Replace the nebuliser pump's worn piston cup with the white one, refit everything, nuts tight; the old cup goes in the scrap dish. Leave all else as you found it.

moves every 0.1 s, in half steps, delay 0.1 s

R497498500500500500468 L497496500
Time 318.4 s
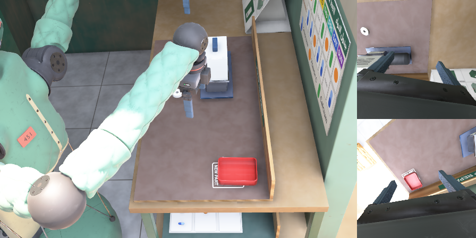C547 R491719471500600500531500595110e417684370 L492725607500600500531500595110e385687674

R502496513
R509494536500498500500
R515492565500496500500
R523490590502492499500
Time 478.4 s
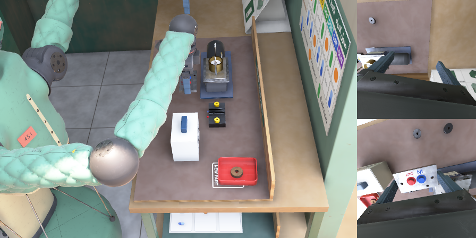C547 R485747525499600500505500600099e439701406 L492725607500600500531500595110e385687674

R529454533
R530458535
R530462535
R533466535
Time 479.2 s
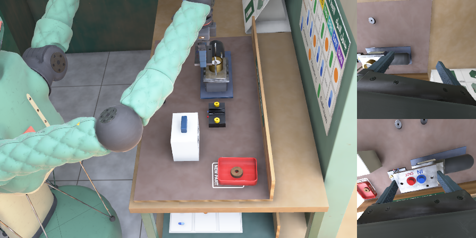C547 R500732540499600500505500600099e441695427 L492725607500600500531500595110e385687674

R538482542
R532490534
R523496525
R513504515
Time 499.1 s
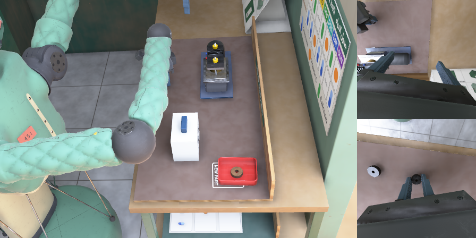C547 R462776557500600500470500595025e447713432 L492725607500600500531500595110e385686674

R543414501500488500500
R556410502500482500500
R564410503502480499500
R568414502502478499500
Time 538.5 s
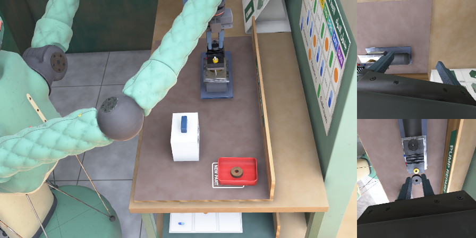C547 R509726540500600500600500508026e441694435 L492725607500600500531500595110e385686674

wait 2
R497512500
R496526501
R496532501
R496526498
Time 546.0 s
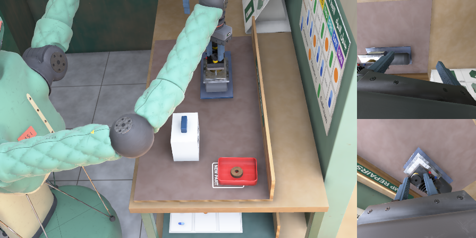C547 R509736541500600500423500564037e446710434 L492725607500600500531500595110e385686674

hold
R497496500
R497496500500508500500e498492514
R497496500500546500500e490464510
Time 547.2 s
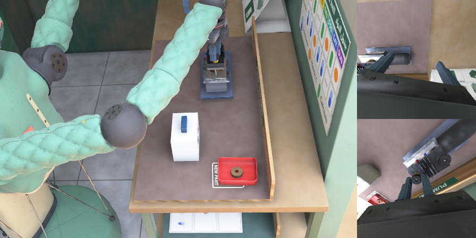C547 R509737540500600500554500584026e443699433 L492725607500600500531500595110e385686674

R497496500500616500500
R497496500500616500500
R497496500500616500500
R497496500500614500500
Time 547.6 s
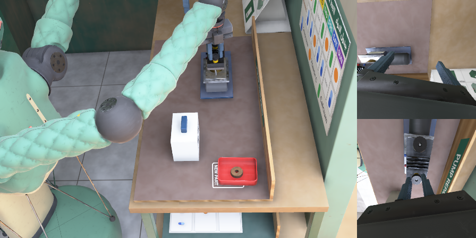C547 R509737540500600500599500517026e441693433 L492725607500600500531500595110e385687674

R497496500500614500500
R497496500500610500500e492478526
R497496500500606500500e496492522
R497496500500608500500
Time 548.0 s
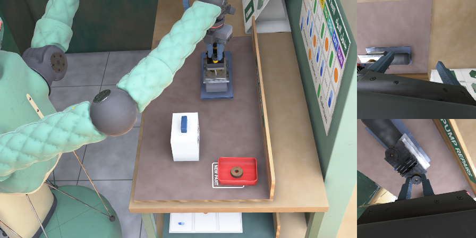C547 R509737540500600500580500440026e439687434 L492725607500600500531500595110e385687674

R497496500501612502500
R497496500500614500500
R497496500500614500500
R497496500500614500500
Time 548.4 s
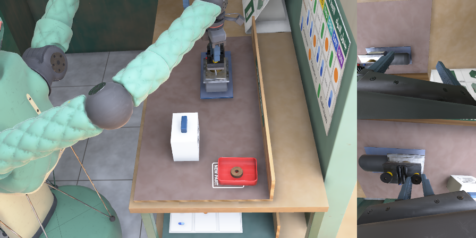C547 R509737540500600500512500401026e437683436 L492725607500600500531500595110e385687674

R497496500500616500500
R497496500500616500500
R497496500500614500500
R497496500500614500500e483472534
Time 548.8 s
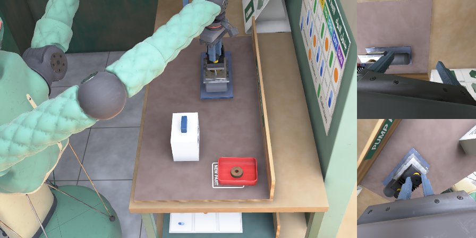C547 R509737540500600500436500424026e433676438 L492725607500600500531500595110e385687674

R497496500500616500500
R497496500500616500500
R497496500500612500500
R497496500499578498500
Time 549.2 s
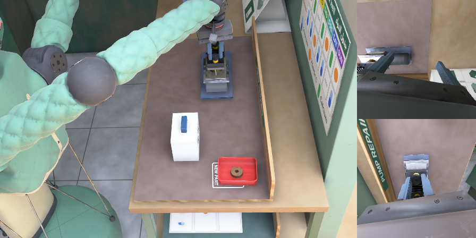C547 R509737540500600500400500496026e428668442 L491725607500600500531500595110e385687674

R497496500500534500500
hold
hold
R497496500500498500511
hold
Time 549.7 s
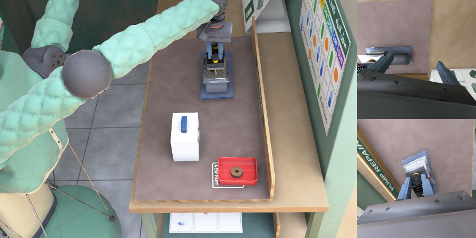C547 R509737540500600500402500522026e426664445 L492725607500600500531500595110e385686674

hold
hold
R496496498500496500500
R498496497500462500500
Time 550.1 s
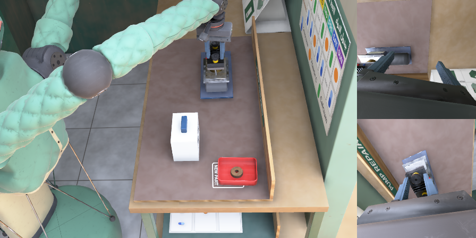C547 R509737541500600500402500521037e426664445 L492725607500600500531500595110e385687674

R498496497500418500500
R498498497500392500500
R496498498500386500500
R497498500500386500500
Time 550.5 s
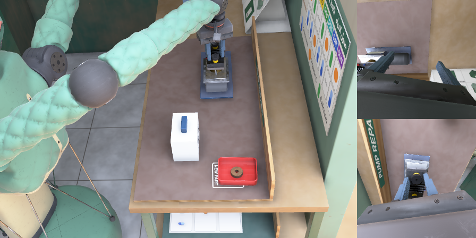C547 R509737540500600500407500464037e429669442 L492725607500600500531500595110e385686674

R497496500500384500500
R496496498500386500500
R496496498502384499500
R496498498500386500500e522544504
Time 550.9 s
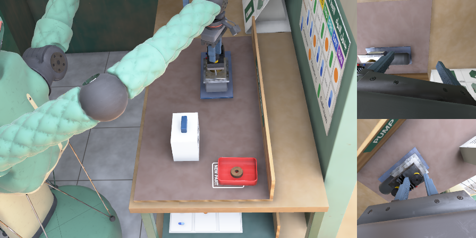C547 R509737541500600499464499407037e434677438 L492725607500600500531500595110e385687674

R498498497500386500500
R497498500500386500500
R497498500500384500500
R497496500500384500500
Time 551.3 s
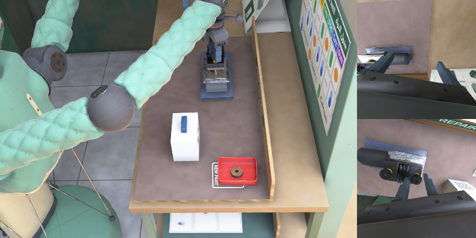C547 R509737540500600500544500410037e438684435 L492725607500600500531500595110e385686674

R496496498500384500500
R496498498500386500500
R497498500500384500500e513534515
R497498500500384500500
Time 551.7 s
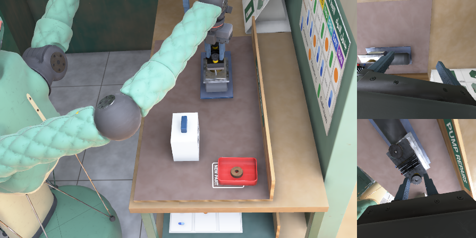C547 R509737540500600500596500472037e440691433 L492725607500600500531500595110e385686674

R497496500500386500500
R496496498500384500500
R496496498500384500500
R496498498500386500500
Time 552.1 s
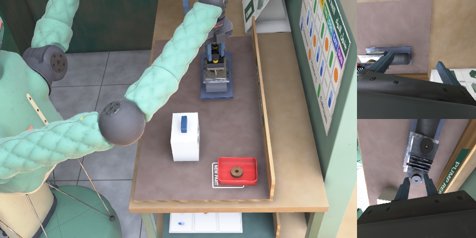C547 R509737540500600500585500552037e442696433 L492725607500600500531500595110e385686674

R497498500500384500500
R497498500500386500500
R497496500500386500500
R496496498500384500500
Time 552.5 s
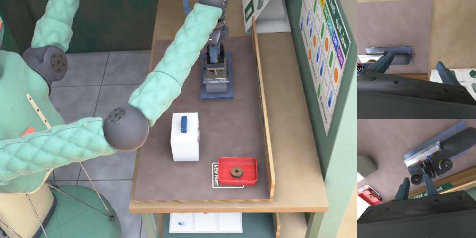C547 R509737541500600500520500598037e444701433 L492725607500600500531500595110e385686674

R496498498500384500500
R496498498500384500500
R499496498500388500500
R499496498500422500500
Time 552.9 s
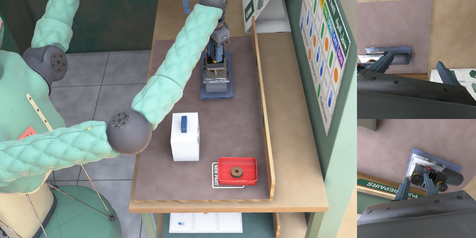C547 R509737540500600500441500581037e445705433 L492725607500600500531500595110e385686674

R497496500500464500500
hold
R496496498500500500463
hold
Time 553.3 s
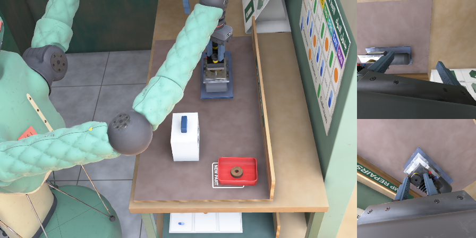C547 R509737541500600500423500563037e445707434 L492725607500600500531500595110e385686674

hold
hold
R497498500500504500500
R497498500500538500500
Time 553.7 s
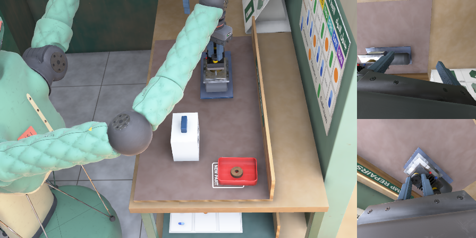C547 R509737540499600500423500564025e445707433 L492725607500600500531500595110e385686674

R497498500500582500500e498490514
R497498500500608500500
R497498500499616498500
R497498500499616498500
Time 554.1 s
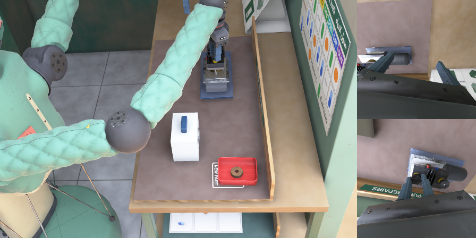C547 R509737540500600500471500596025e445704433 L491725607500600500531500595110e385686674

R497498500500614500500
R497498500500614500500
R497498500500614500500
R497498500500616500500
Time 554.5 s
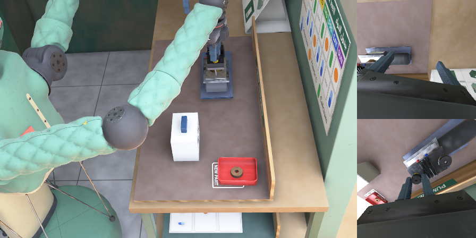C547 R509737540500600500551500586025e444700433 L492725607500600500531500595110e385686674

R497498500500614500500
R497498500500616500500
R497498500500618500500e492478520
R497498500500616500500
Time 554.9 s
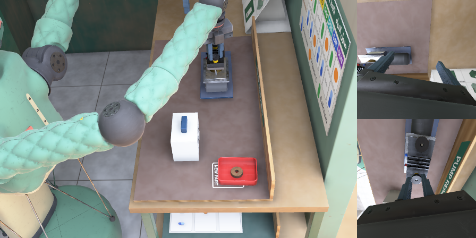C547 R509737540500600500598500521025e442696433 L492725607500600500531500595110e385686674

R497498500500614500500
R497498500500616500500
R497498500500614500500
R497498500500616500500
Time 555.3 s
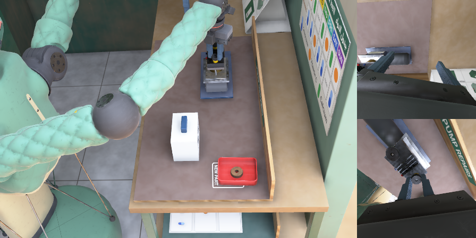C547 R509737540500600500581500442025e440690434 L492725607500600500531500595110e385687674

R497498500500614500500
R497498500500616500500
R497498500500616500500
R497498500500616500500e489474530
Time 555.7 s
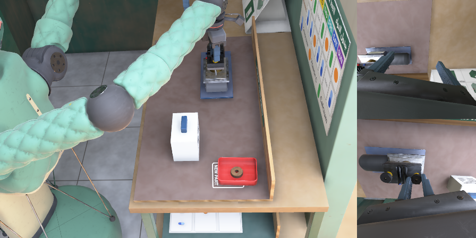C547 R509737540500600500512500401025e437684435 L492725607500600500531500595110e385687674

R497498500500614500500
R497498500500614500500
R497498500500616500500
R497498500498616501500
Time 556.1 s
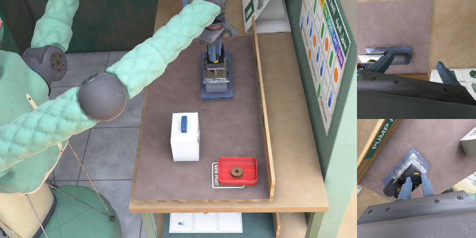C547 R509737540500600500436500423025e434677437 L492725607500600500531500595110e385687674

R497498500498618501500
R497498500500616500500
R497498500500612500500e482472540
R497498500500578500500
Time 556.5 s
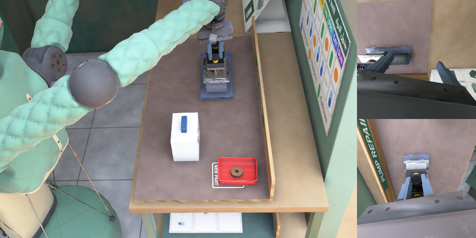C547 R509737540500600500400500496025e429669441 L492725607500600500531500595110e385687674

R497496500500536500500
hold
hold
R497496500500498500512
